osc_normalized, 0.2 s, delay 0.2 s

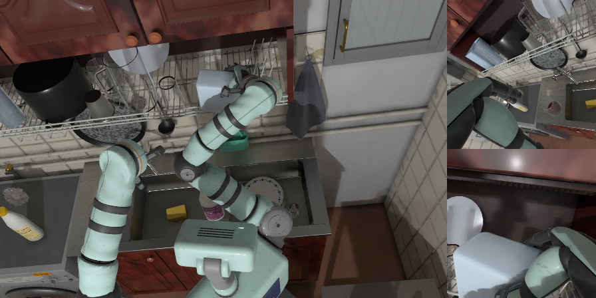R 306 -387 1692, 66 22 -72, 53 -82 24, 62, tips 13 4 105, 17 79 106, 3 78 105. L 280 -7 1706, 0 0 -100, -100 0 0, 81, tips 13 10 103, 18 -89 104, 3 -89 105. Camera -302 108 2485, 47 -33 -82, -72 -68 -14

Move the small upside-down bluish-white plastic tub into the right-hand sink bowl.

[-0.234, -0.117, -0.102, 0.041, 0.066, 0.009, -0.16, 0.000, 0.000, 0.000, 0.000, 0.000, 0.000, 0.000, 0.000, 0.000, 0.000, -0.001, 0.000, 0.000, 0.000, 0.000, -1.00, 0.000, 0.000, 0.000, 0.000, 0.000, 0.000, 0.000, 0.000, 0.000]
